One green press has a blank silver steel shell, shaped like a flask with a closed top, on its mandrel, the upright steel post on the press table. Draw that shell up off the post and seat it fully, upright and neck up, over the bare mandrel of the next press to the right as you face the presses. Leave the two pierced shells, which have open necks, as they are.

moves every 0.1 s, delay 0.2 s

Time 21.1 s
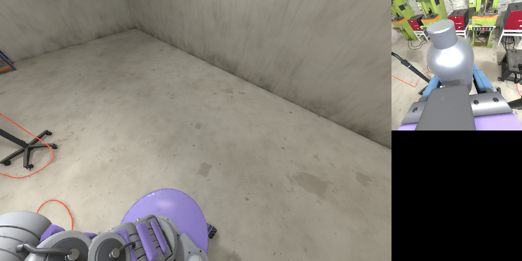C552 R361636134471542414405500532068e390567232 E362553

B443450500
B443450500
B445451500
B446453500
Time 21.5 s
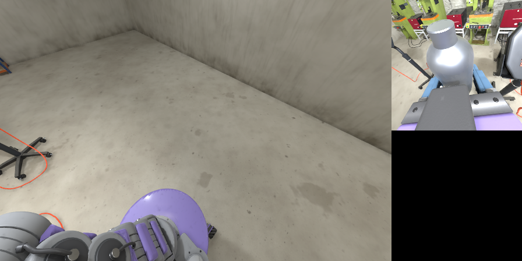C552 R361636134471542414405500532068e390567233 E362553

B447455500
B448455500
B451457500
B453459499
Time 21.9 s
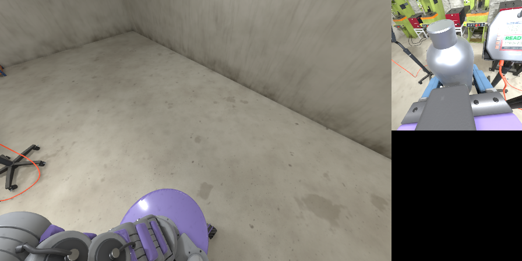C552 R361636134471542414405500532068e391567229 E362553

B456462499
B459464500
B461466500
B465470500
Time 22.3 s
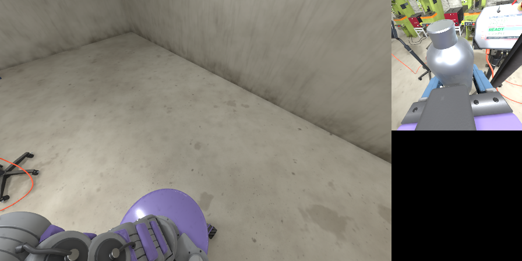C552 R361636134471542414405500532068e391567231 E362553

B468473500
B473476500
B476479500
B481483500
